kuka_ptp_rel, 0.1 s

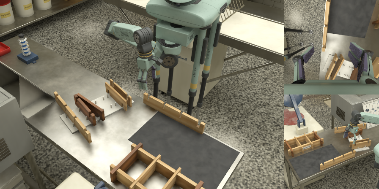R joints 65 114 -55 115 -49 98 -26, 564 55 1057, 3 17 -99, 100 1 3, 100. Torso joints 584. Base. Camera 1515 583 1921, -65 -39 -66, -52 85 1

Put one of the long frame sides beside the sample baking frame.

PTP_REL {A1 -2.48, A2 -2.08, A3 0.14, A4 2.07, A5 -1.53, A6 -3.35, A7 5.51}
GRIP(59.9)
SET_torso({t1 1.0})
